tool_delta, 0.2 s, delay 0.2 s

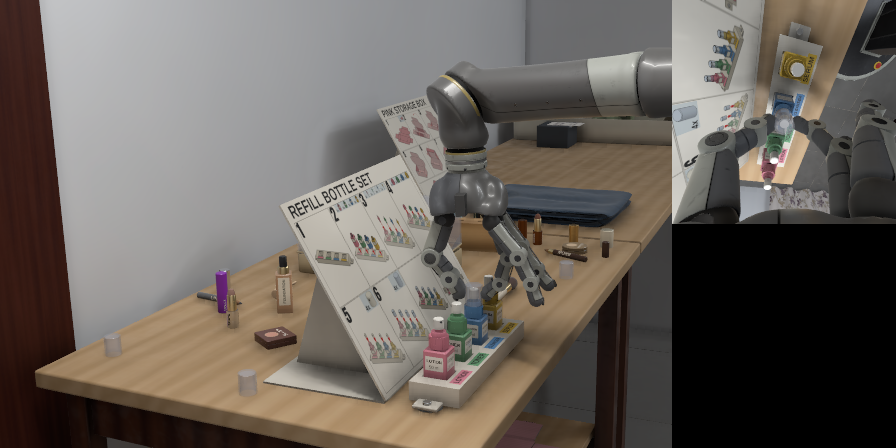R 187 428 1349, 5 100 -1, 95 -5 -30, 18, tips 0 -21 174, 30 105 172, 0 20 177, -30 95 176. Base. Camera 543, -1 24 97, 100 3 0

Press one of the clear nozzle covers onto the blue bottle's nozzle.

R499500509499500500485t500514495i500501499m500476491r500500500 B500500500
